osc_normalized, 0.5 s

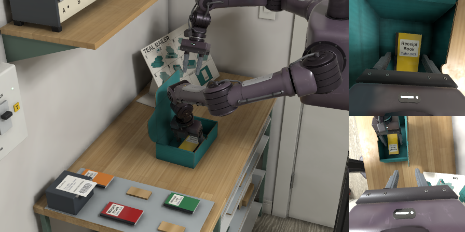R 587 -204 232, 5 43 -90, 99 -12 0, 45. L 533 -13 24, -5 -34 -94, -99 13 1, 86. Base. Camera 47 1624 1199, 27 -81 -53, -95 -31 -1

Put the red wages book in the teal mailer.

[0.000, 0.000, 0.000, 0.000, 0.000, 0.000, 0.19, -0.002, 0.008, 0.000, 0.000, 0.000, 0.000, -0.56, 0.000, 0.000, 0.000]
